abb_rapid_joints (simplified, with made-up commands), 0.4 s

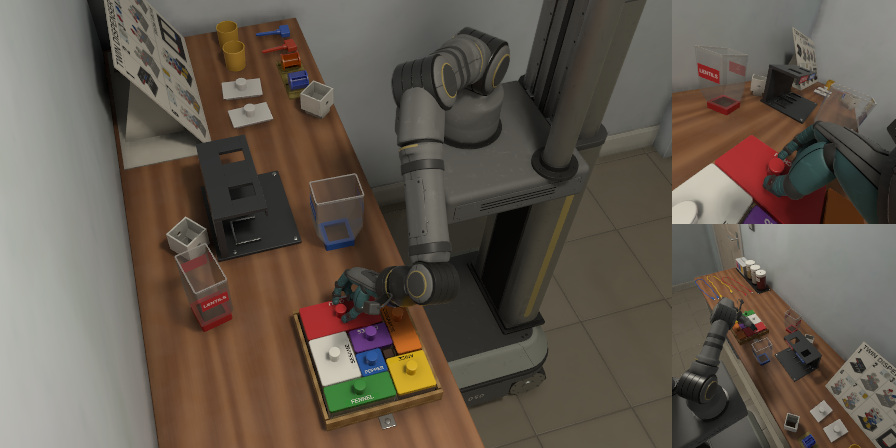R joints -38 59 34 75 110 -90 1, 425 331 910, 47 4 -88, 13 -99 2, 15, tips 13 20 105, 13 59 106, 5 37 61. Torso joints 587. Base. Camera 629 989 1962, -18 -61 -77, -96 29 -1
MoveAbsJ [-37.7,59.4,34.1,75.0,110.5,-89.8,0.6], v10, fine, tool0;
g_MoveTo 15.3;
Set_thumb [13.3,20.2,104.7];
Set_index [13.1,58.9,105.8];
Set_middle [5.4,37.3,61.4];
Set_torso [586.7];
Set_base [0.0,0.0,0.0];

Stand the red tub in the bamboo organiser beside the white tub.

MoveAbsJ [-36.1,53.8,35.8,78.4,112.3,-91.7,-0.8], v80, fine, tool0;
g_MoveTo 31.6;
Set_thumb [13.2,7.6,104.8];
Set_index [13.0,70.6,105.8];
Set_middle [5.4,36.3,62.4];
Set_base [0.1,-0.1,0.0];
